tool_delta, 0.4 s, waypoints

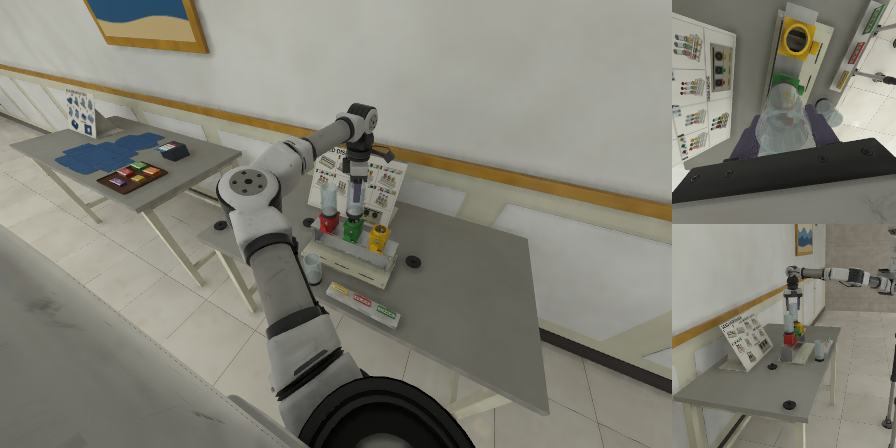R 63 420 588, 0 100 0, -1 0 -100, 57. Base. Head 27 44. Camera 721, 0 69 72, 100 0 0

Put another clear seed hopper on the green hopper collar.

R500500508500500495491 B500500500
